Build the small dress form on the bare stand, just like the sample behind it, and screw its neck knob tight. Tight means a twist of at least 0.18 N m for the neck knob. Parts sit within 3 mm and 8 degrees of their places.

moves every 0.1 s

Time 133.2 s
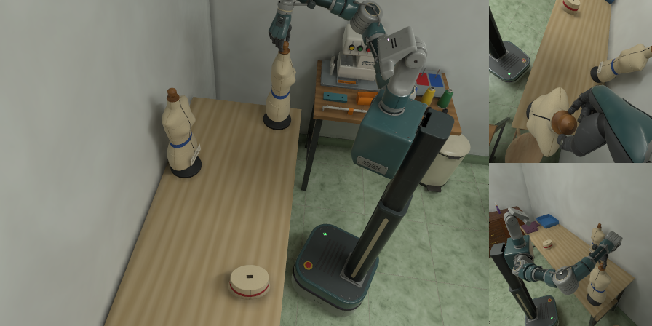C551 R540718584515593535464538415025t515519625i515575625m507543574r490540566l479539559e616685577

R504500497500437500500e484505498
R505500499500437500500e487503498
R505500499500437500500e492493495
R504499500500437500500e497479490
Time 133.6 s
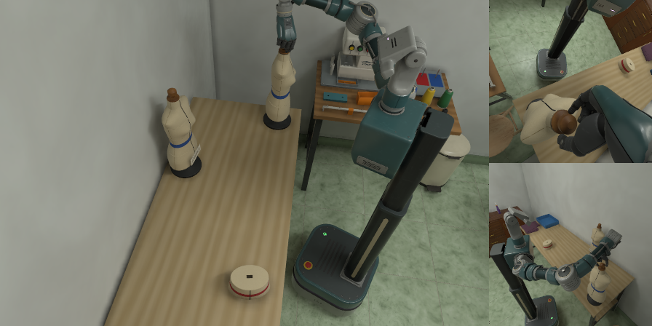C551 R540719585483593533542537417025t515519625i515575625m507543574r490540566l479539559e612685576

R504498501500437500500e499481491
R503498501500444500500e500492496
R502500501500457500500
R501500501500473500500
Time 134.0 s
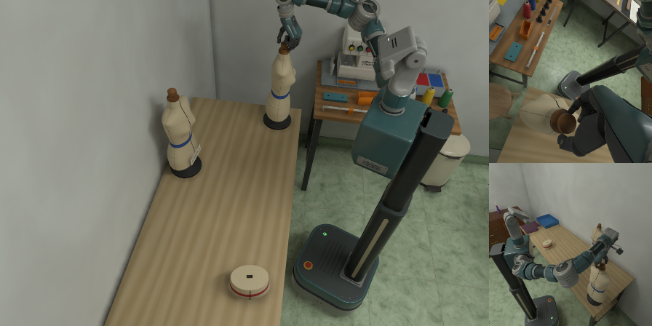C551 R541718585465593514586537464025t515519625i515575625m507543574r490540566l479539559e612680574

R501500500501487500500
hold
R500499497
hold
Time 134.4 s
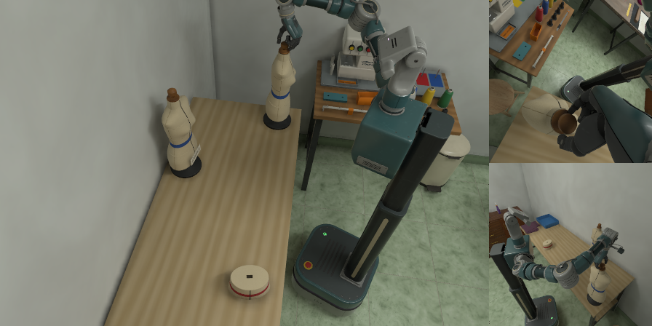C551 R541718585464593512588538470025t515519625i515575625m507543574r490540566l479539559e613681575

hold
hold
R501499498500502500500t500506500i500495500
R501499498500503500500t500512500i500489500
R500499498500503500500i500489500
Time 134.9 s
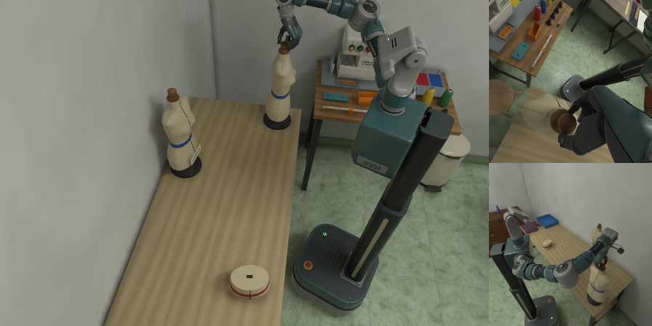C551 R541718585465593513587538468019t515523625i515570625m507543574r490540566l479539559e613680575

R500500498500506500500t500503499i500499499m500500499
R500500497500516500500t501507498i501495498m500500497r500500498l500501498
R500500496500530500500t502513496i502489496r500500497l501500497e498498499
R499499495500545500500m500500497e499497498
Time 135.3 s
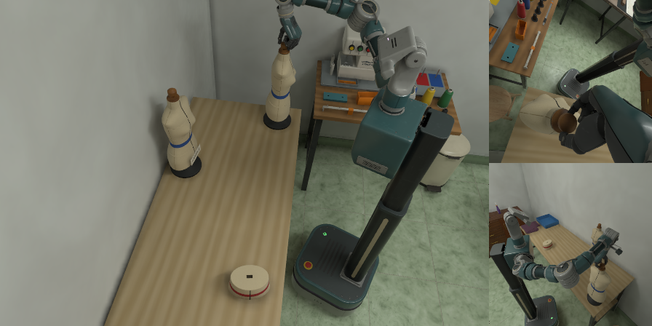C551 R540719585469593520578538450017t514525624i516569625m507544572r490540564l479539558e612680574

R498498495500556500500t502515496i501487497m500500497r500500497l501500497e502497498
R498498495500561500500m500500497r500500497e503499500
R497498496500563500500m500500497l500500498e505499501
R497498496500563501500m500500497r500500497l500500498e509498502
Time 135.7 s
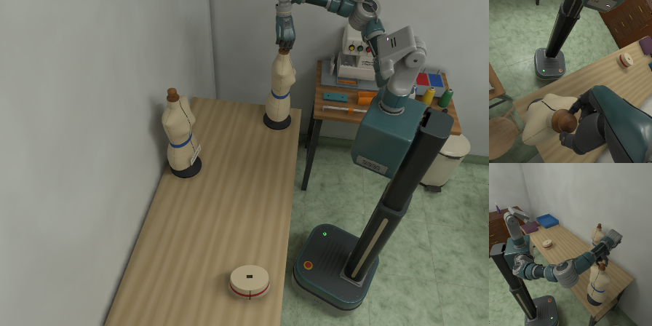C551 R540719585494593537518538409016t514525624i515568625m507544569r490540561l479539555e613679574

R496498497500563501500m500500497l500500498e512496501
R497498498500563501500e513494501
R497498499500563500500t504515496m500500497r500501498l500501498
R497498499500563501500e515492499
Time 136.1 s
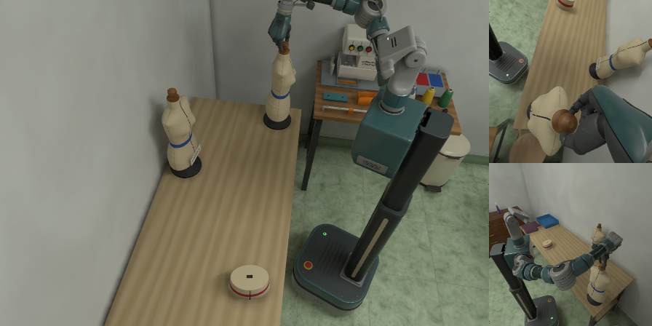C551 R540719585525592529442538428016t514525624i515568625m507544565r490540559l479539553e618677574

R497498500500562501500
R498498501500563501500m500501498r500501498l500501499
R499498501500563500500e512499502
R500498501500563500500
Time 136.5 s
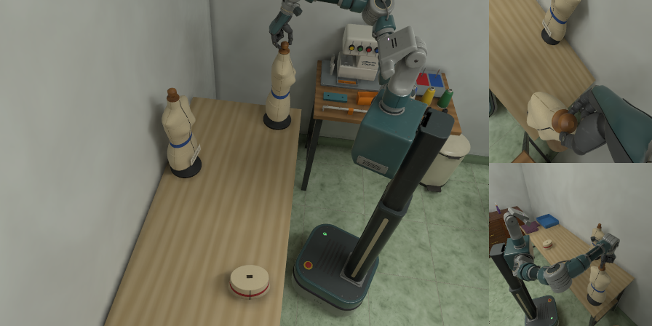C551 R540719586538593504408538488017t514525624i515568625m507544563r490541557l478541551e624674574

R500498501501563500500t503515497r499502499l500501500e506501502
R501497501501563500500
R501498501501563500500e500500499
R502498500501563500500
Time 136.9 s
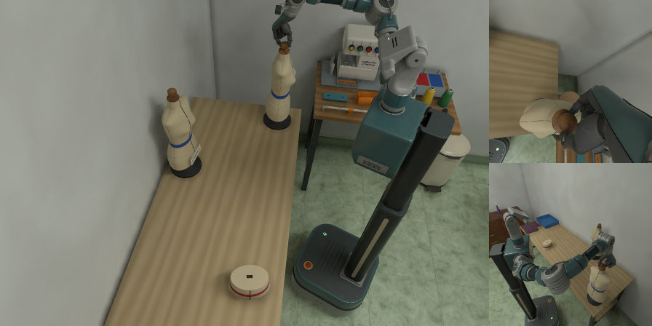C551 R540719586525592471439538570017t514525624i515568625m507545562r490543556l478542551e626673574

R503498500500563499500
R503498499500562499500
R503498499500563499500e488487491
R504498498500563499500
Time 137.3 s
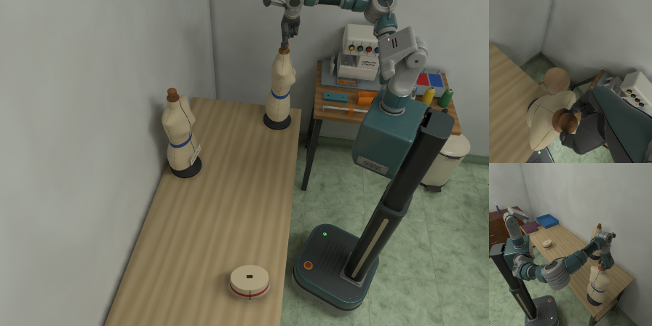C551 R540719586494592462514538591017t513525624i515568625m507545562r490543556l478542551e623670571

R504498497500563499500e485488489
R503498496500563499500e484491490
R503498495500561499500e484492491
R502498496500550499500e487495493
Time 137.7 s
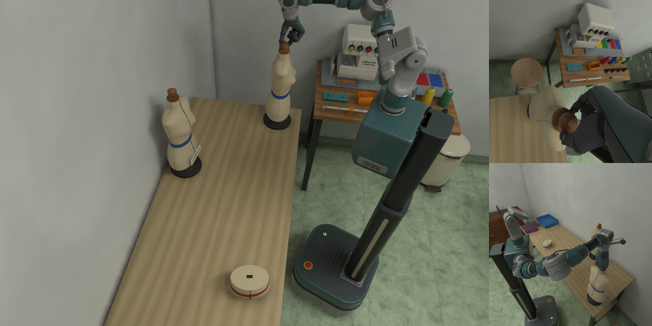C551 R540719585468592480578538549016t514526624i515569625m507545562r490543556l478542551e618666567

R502498497500536499500
R502498497500520500500
hold
R501498499500501500500
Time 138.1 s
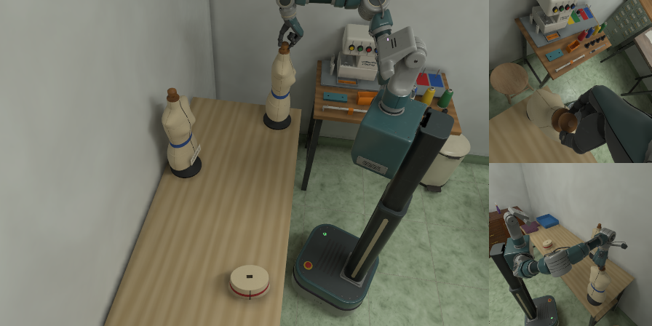C551 R540719585463593492590538520016t515526624i515569625m507545562r490543556l478542551e616665566

hold
hold
R501498499500498500500t502507499i501493499
R501498499500494500500t500499500i500499500
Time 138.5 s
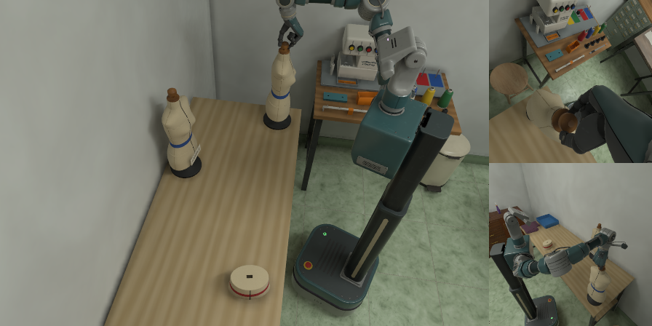C551 R540719585463593492590538520016t515526624i515569625m507545562r490543556l478542551e615665566

R501498500500482500500i500501500
R500499500500470501500t500499500i500501500
R499499501500455501500t499499500i500502500e510505506
R498499501501444501500t499498500i500502500
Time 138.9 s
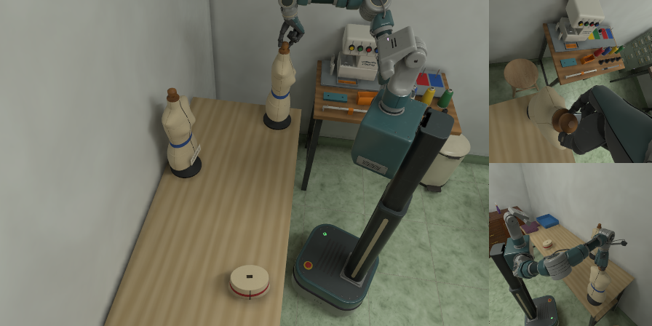C551 R540718586469592478576538553021t515523625i514572625m507545562r490543556l478542551e618666568

R497499500501438500500t499497500i500503500e513508508
R497500500501438500500i500501500
R496500499500438500500e512512510
R496500498500437501500t500498500m500499505r500498504l501498503e511513510
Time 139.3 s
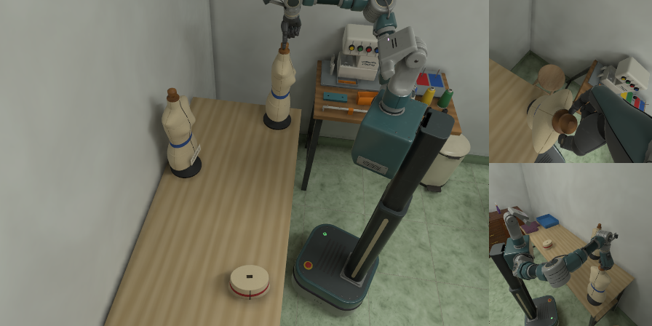C551 R540718586497592462510538592024t514520625i514574625m507545562r490543556l478542551e623670572

R496499497500437501500t501499500i501500500m500499506r500499503l500499503e509514509
R497499496501437501500m500500506r500498507l501498506e505516510
R497499495501438501500m500500506r500500504l500499503e503516509
R498499495501438501500i500501500m500500506l500500502e500515508
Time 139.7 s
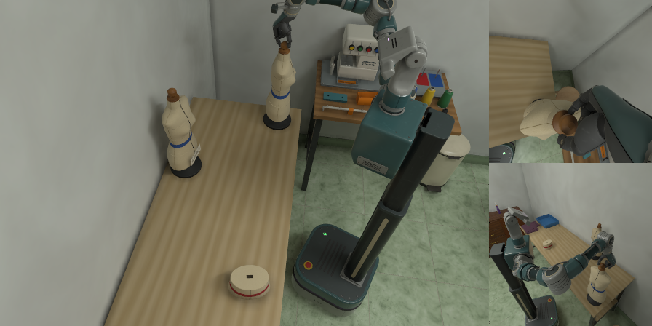C551 R540718586526593473436538566025t515519625i515574625m507544569r490541562l478540556e626675575

R499500494500438500500r500500502l500500502e497514506
R500500494500437500500r500500502e492514506
R500500494500437501500r500500502e489514505
R501499494500437501500r500500502l501500501e487512503
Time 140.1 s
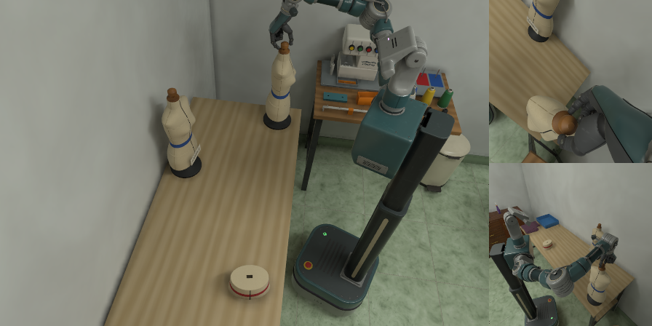C551 R539719585538593502408538493025t515519625i515574625m507544574r490541564l478540558e623681577

R502499494501438500500l501500501e485510501
R503499494501437500500r500499501e484508500
R504500495500437500500r500499501e483507499
R504499496500437500500l500500501e485506498
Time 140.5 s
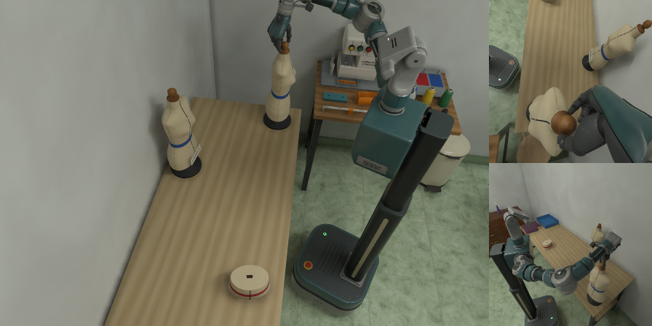C551 R540719584526593528438538432025t515519625i515574625m507544574r490541566l479539559e617684577

R505499497500438500500e484506498
R505499498500438500500e486504498
R505500499500438500500e488503498
R504500500501437500500e493490494
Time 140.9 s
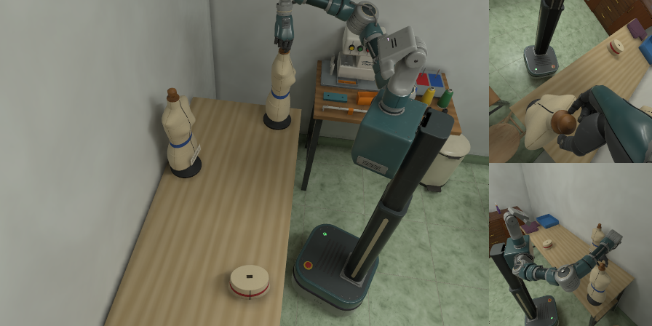C551 R540719584491593536522537410025t515519625i515574625m507544574r490540566l478539560e612685576

R504500500501437500500e498480491
R504498501500439500500e500482492
R503498501500450500500e500493497
R501500501500464500500
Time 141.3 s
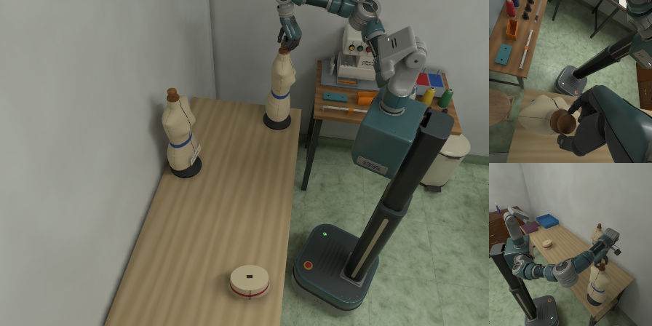C551 R541718585467593519580538454025t515519625i515574625m507544574r490540566l478539560e613679574

R500500500500481500500
R500500499
hold
hold
R501499497500501500500t500507500i500495500
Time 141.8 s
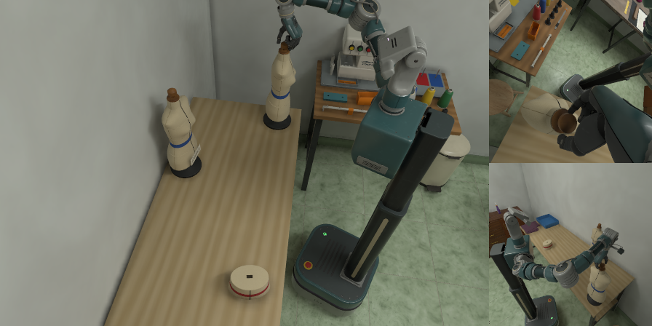C551 R541719585465593513587538468025t515519625i515574625m507544574r490540566l478539560e613680574

R501499498500502500500t500512500i500489500
R500499498500504500500t500503500i500498500
R500500498500506500500t501506498i501496499m500500499r500500499l501500499
R500500497500517500500t501511497i501490497m500500497r500500497l501500497
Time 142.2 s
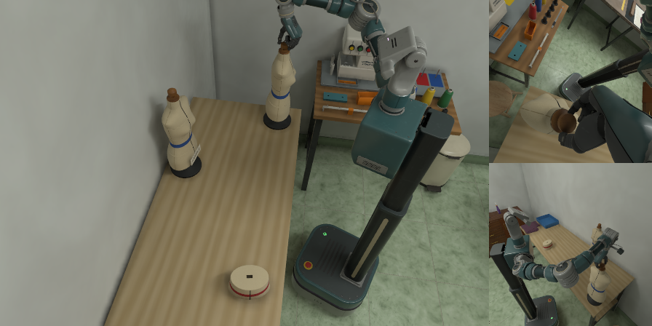C551 R540719585465593514585538463019t515523625i515571626m507544574r490540566l479539560e613680574

R500499496500529500500t502514496i502487496e498498499
R499499495500545500500i501488497m500500497r500500497e499497498
R498498495500555500500t502515497i501487497m500500497r500500497l501500498e500497499
R498498495500561500500m500500497l501500498e502499500
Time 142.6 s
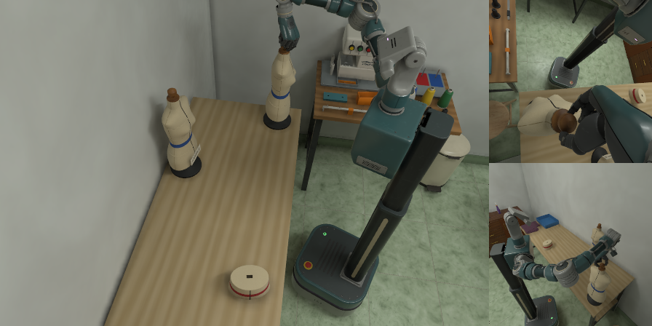C551 R540719585479593531553538424017t515525624i516569625m507544570r490540563l479540557e612679574

R497498496500563500500m500500497r500500497l500500498e505498501
R497498496500563500500m500500497r500500497l500500498e508497501
R496499497500563500500e511496501
R496499498500563500500t503515496m500500497r500501497l500501498e513494500
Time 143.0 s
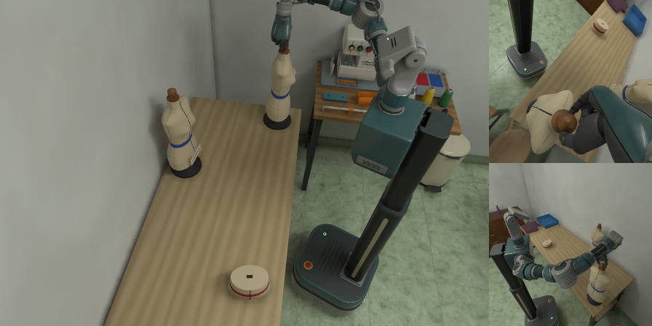C551 R540719585511592537476538411017t514524624i515569625m507544566r490540559l479540554e616677574

R497498499500563501500e514493500
R497498500500562501500
R498498500500562501500m500501498r500501499l500501498
R498498501500562500500e513499502
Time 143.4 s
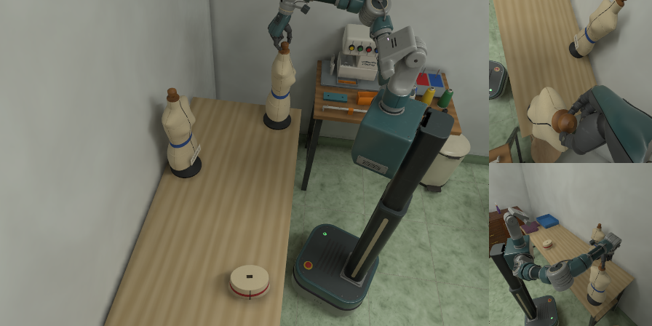C551 R540719585535592516416538460017t514525624i515569625m507544564r490541557l478541552e622675574

R499498501500563500500
R500498501501563500500r500501499e509502502
R500498501501563500500
R501498502501562500500e503501501
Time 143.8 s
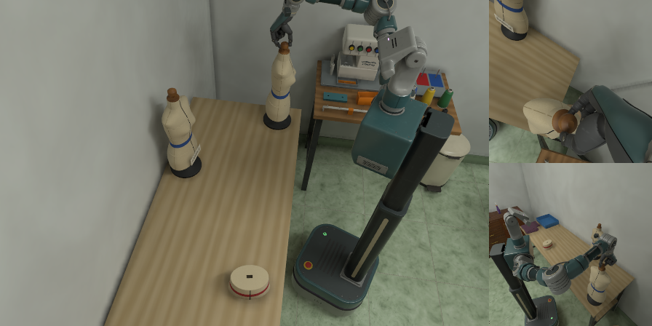C551 R540719586535592483416538539017t514525624i515569625m507545563r490542556l478541551e626674574

R502498501501562500500
R502498501501563500500e497498499
R503498500500563499500
R503498499500563499500
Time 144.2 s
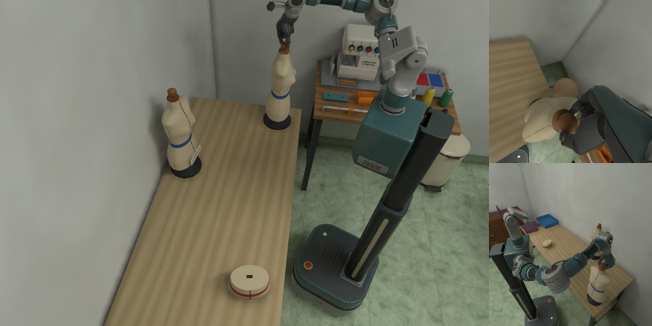C551 R540719586510592463475538589017t514525624i515569625m507545563r490542556l478541551e625673574

R504498499500563499500
R504498498501563499500e487489491
R504498497500562499500e485489490
R503498496500562499500e484491490
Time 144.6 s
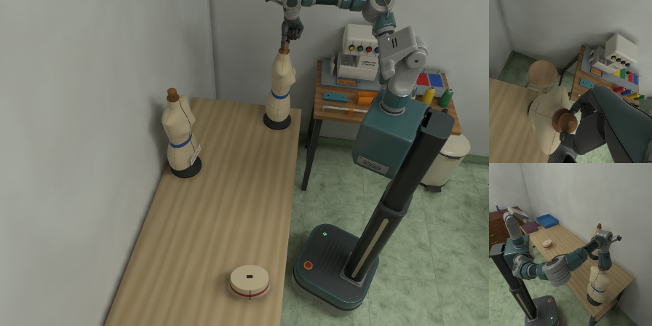C551 R541719586478592469552538576017t514525624i515569625m507545563r490542556l478541551e621669570

R503498495500561499500e484494492
R502498495500550499500e487496494
R502498496500536499500e491498496
R501498497500519500500
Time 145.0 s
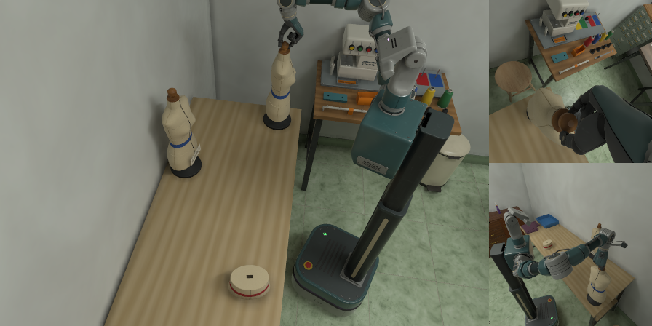C551 R540719585464593490589538525017t515525624i515569625m507545563r490542556l478541551e616667567

R501498498
R501498499500501500500
hold
hold
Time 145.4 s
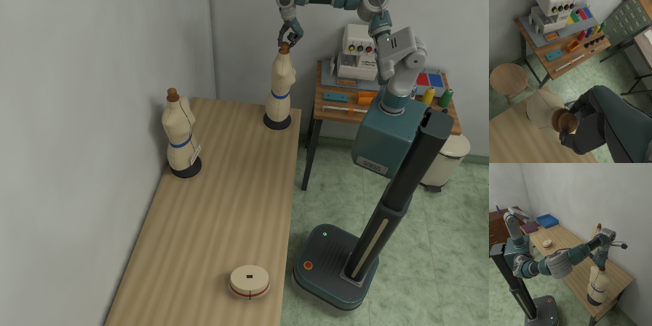C551 R540719585463593492591537519017t515525624i515569625m507545563r490542556l478541551e616667567

R501498498500498500500t502507499i501493499
R501498499500494500500t501500500i500499500
R501498500500483500500t500499500i500501500
R500499500500470501500t499499500i500501500
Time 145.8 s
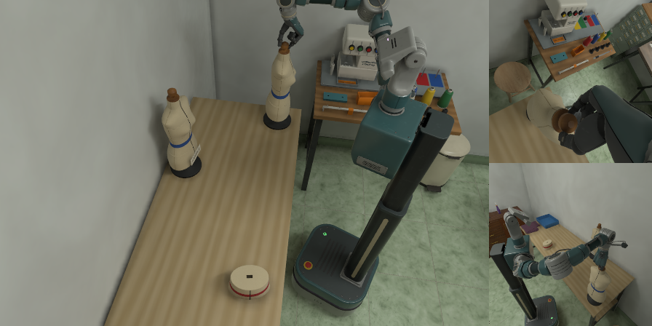C551 R541718585465593486587537533020t515523624i514571625m507545563r490542556l478541551e616667568

R499499501500455501500t499498500i500502500e510504506
R498499501500445501500t499497500i500502500
R497499500501440500500i500503500
R497500500501439500500t500498500i500501500m500499502r500499502l500499501e513511509
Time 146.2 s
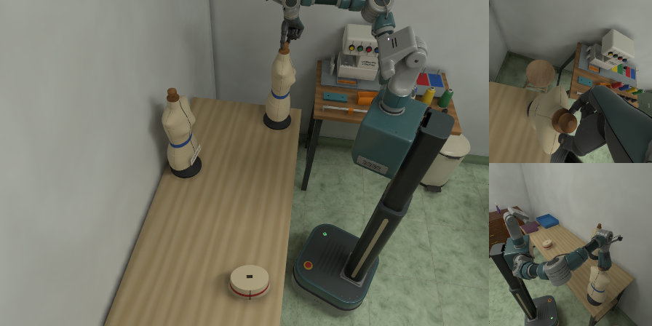C551 R540718586484593466540538583024t514521624i514574625m507545563r490542556l478541551e621669571

R496500499501439501500m500499505r500500503l500499503
R496499498500439501500i501500500m500499506r500499503e511511508
R497499497500439500500m500500506r500499507l501499506e508512508
R497499497501439500500m499500506l500500504
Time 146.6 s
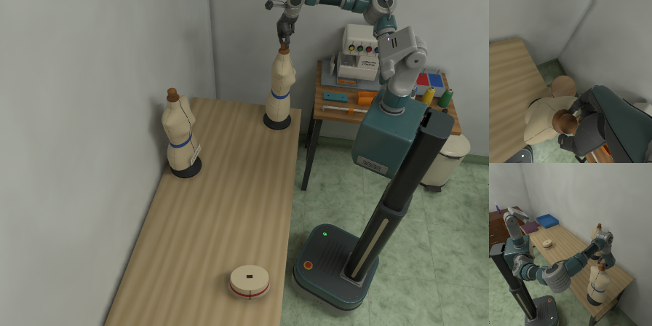C551 R540718586515592465464538585024t514520624i515574625m507544569r490540562l478540556e625673574

R497500496501439501500m499500505l500500502
R498500495500439501500r500500502l500500502e500514507
R498499494500439500500m500500502r500500502l501499503e497512505
R499499494501439500500e493511504
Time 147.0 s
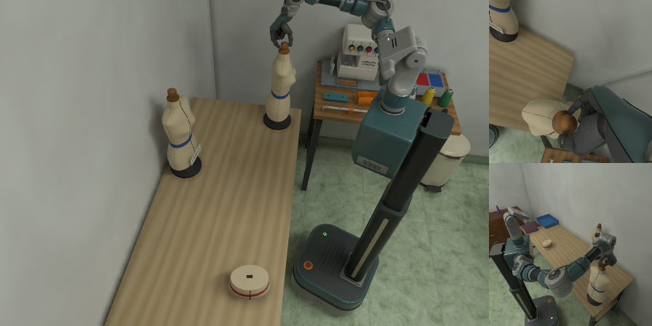C551 R539719585536592488412538529024t514520624i515574625m506543574r490540566l479539559e625679577

R500499494500439501500e491512504
R501500494500439501500e489511503
R502499494500439501500e486510502
R503500495501439500500e484509501
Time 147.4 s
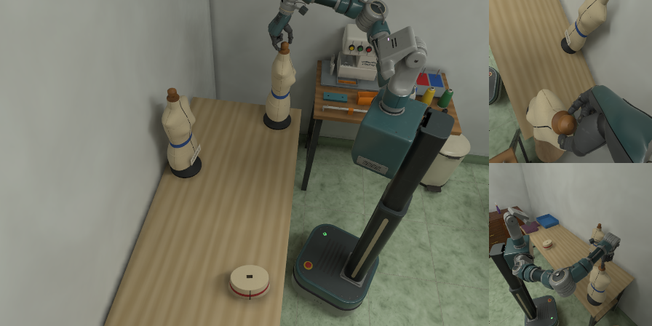C551 R540719585533593519420537454024t515520624i515574625m506543574r490540566l479539560e621683578

R503499495501439500500e483508500
R504499495501439500500e483506499
R504499496500439500500e484505498
R505500498500439500500e484505498
